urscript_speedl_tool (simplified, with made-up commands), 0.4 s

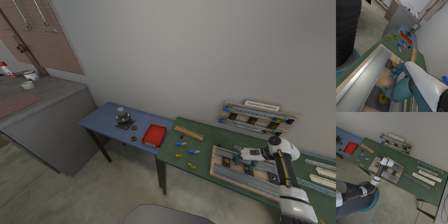R 432 655 308, 0 100 0, -92 0 39, 35, tips 27 27 123, 24 77 125, 7 77 125, -10 41 67, -21 39 60. Base. Camera 698, 0 64 77, 100 0 0

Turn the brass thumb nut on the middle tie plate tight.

speedl(in_tool([0.028, -0.045, 0.007, 0.00, 0.00, 0.00]), a=5)
rq_move(132)
set_thumb([-0.025, -0.013, -0.003])
set_index([0.000, 0.000, 0.000])
set_middle([0.000, 0.000, 0.000])
set_ring([0.000, 0.000, 0.000])
set_little([0.000, 0.000, 0.000])
set_base([0.002, 0.000, 0.002])
